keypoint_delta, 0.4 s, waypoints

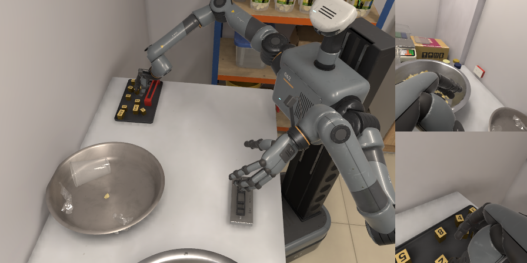R -261 1043 1228, -35 91 -23, -39 8 92, 18, tips 17 23 124, 26 69 125, 6 44 75, -13 40 67. L 124 692 540, -72 62 30, 35 -6 94, 96, tips 17 13 122, 29 -106 123, 6 -107 125, -18 -107 121. Base. Camera 1109, 1 73 68, 100 -1 0

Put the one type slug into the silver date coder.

R493494525500501502502501493t500501500i500499500m500500499r500500500 L500500500 B500500500
